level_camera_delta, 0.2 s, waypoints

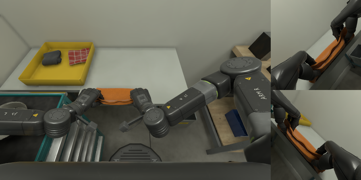R -5 495 274, -13 92 37, -31 -39 87, 3, tips 16 37 125, 22 55 127, 4 54 127, -13 47 122, -28 49 109. L -169 496 274, 14 92 37, -32 40 -86, 2, tips 15 -36 125, 21 -53 126, 4 -54 127, -12 -47 122, -27 -49 110. Base. Head 0 55. Camera 528, 0 83 56, 100 0 0

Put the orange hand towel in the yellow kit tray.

R497470523495501499497t503533485i497481492m501489495r500501500l500501500 L497469524495501502498t503467485i499520491m501510495r500499500l500500500 B500500500
